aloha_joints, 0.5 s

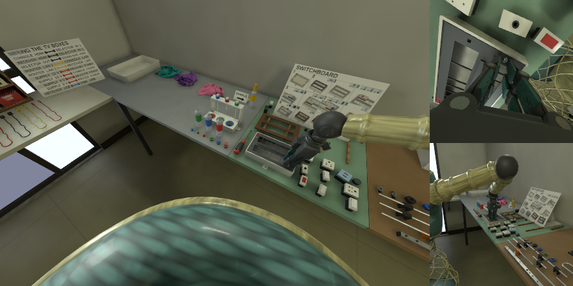R joints 124 53 48 131 -81 -60 -20, 551 -189 59, 0 13 -99, -100 4 0, 15. Torso joints 579. Base. Camera 123 23 602, 60 20 -77, 31 -95 0
[2.159, 0.926, 0.839, 2.291, -1.414, -1.050, -0.341, 0.13, 0.579, 0.000, 0.000, 0.000]

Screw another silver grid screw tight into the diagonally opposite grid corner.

[2.108, 0.932, 0.898, 2.269, -1.331, -1.168, -1.348, 0.13, 0.579, 0.000, 0.000, 0.000]
